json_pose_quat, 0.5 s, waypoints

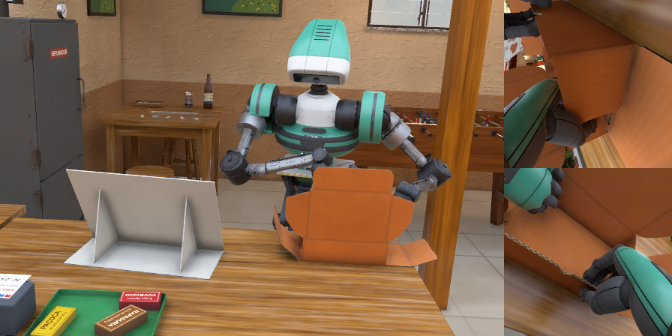R 428 99 835, -7 -1 -100, 98 19 -7, 0, tips 15 42 123, 21 55 124, 4 56 124, -13 56 121, -27 56 109. L 515 280 815, 75 18 -63, -15 98 9, 0, tips 16 -42 122, 20 -57 125, 4 -54 123, -13 -53 122, -27 -55 109. Base. Camera 2089 284 1461, -93 -24 -26, -26 96 4
{"right": {"position": [0.428, 0.099, 0.835], "rotation": [0.021, -0.638, -0.770, 0.027], "gripper": 0.000, "thumb": [0.015, 0.042, 0.123], "index": [0.021, 0.055, 0.124], "middle": [0.004, 0.056, 0.124], "ring": [-0.013, 0.056, 0.121], "little": [-0.027, 0.056, 0.109]}, "left": {"position": [0.515, 0.280, 0.815], "rotation": [0.421, -0.050, 0.903, 0.075], "gripper": 0.000, "thumb": [0.016, -0.042, 0.122], "index": [0.020, -0.057, 0.125], "middle": [0.004, -0.054, 0.123], "ring": [-0.013, -0.053, 0.122], "little": [-0.027, -0.055, 0.109]}, "base": [0.000, 0.000, 0.000]}

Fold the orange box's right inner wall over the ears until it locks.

{"right": {"position": [0.432, 0.100, 0.833], "rotation": [0.010, -0.625, -0.781, 0.013], "thumb": [0.015, 0.041, 0.123], "index": [0.021, 0.056, 0.124], "middle": [0.004, 0.058, 0.124], "ring": [-0.012, 0.058, 0.121], "little": [-0.027, 0.057, 0.109]}, "left": {"position": [0.515, 0.281, 0.811], "rotation": [0.418, -0.050, 0.904, 0.076], "thumb": [0.016, -0.055, 0.117], "index": [0.020, -0.045, 0.120], "middle": [0.004, -0.053, 0.123]}}
